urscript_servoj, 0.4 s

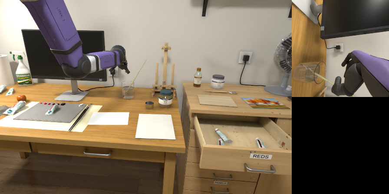R joints -15 16 81 -27 -36 -46, 588 266 262, 68 -2 -73, 20 97 16, 17, tips 17 23 104, 17 74 105, 7 36 87, -8 31 78, -18 32 70. Torso joints 459. Base. Camera -207 -583 545, 71 60 -37, 65 -76 2
servoj([-0.2686, 0.2851, 1.4109, -0.4692, -0.6223, -0.7977])
rq_move(208)
set_thumb([0.017, 0.023, 0.104])
set_index([0.017, 0.074, 0.105])
set_middle([0.007, 0.036, 0.087])
set_ring([-0.008, 0.031, 0.078])
set_little([-0.018, 0.032, 0.070])
set_torso([0.459])
set_base([0.000, 0.000, 0.0000])

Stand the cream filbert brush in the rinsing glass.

halt
